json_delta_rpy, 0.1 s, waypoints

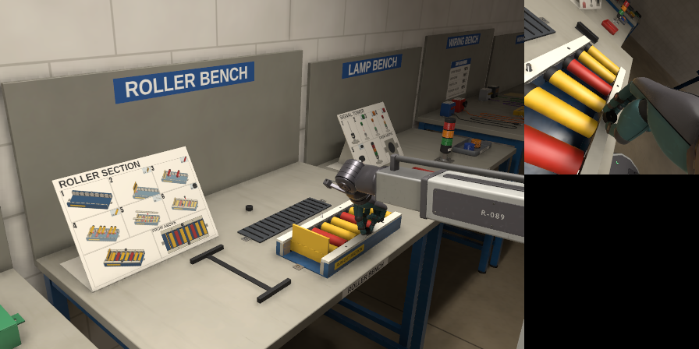R 647 -145 70, 0 -1 -100, -1 -100 1, 14, tips 7 32 121, 25 57 122, 4 65 122, -8 28 64, -17 31 56. Base. Camera -13 941 704, 66 -66 -35, -70 -71 1

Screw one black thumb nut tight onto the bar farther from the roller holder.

{"arm": {"position": {"x": -2.8, "y": -1.2, "z": 0.5}, "rotation": {"roll": 0.2, "pitch": 0.4, "yaw": -0.9}, "grip": 0.02, "thumb": {"thumb_x": -2.2, "thumb_y": 0.0, "thumb_z": 0.0}, "index": {"index_x": -1.0, "index_y": -1.0, "index_z": 0.0}, "middle": {"middle_x": -0.3, "middle_y": 0.0, "middle_z": 0.0}, "ring": {"ring_x": 0.0, "ring_y": 0.0, "ring_z": 1.0}, "little": {"little_x": 0.8, "little_y": -0.8, "little_z": 1.5}}, "base": {"forward": -0.3, "left": 0.4, "turn_left": 0.0}}
